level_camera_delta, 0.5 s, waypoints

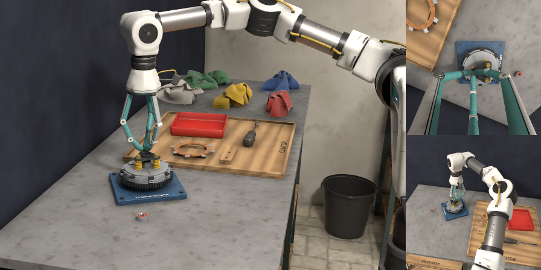R -135 503 1313, 0 100 0, -23 0 -97, 5, tips 0 -10 199, 7 4 199, -8 4 200. Base. Camera 609, 1 34 94, 100 -2 0

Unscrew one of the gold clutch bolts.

R500501500499357500495t500510497i489493495m512493495 B500500500
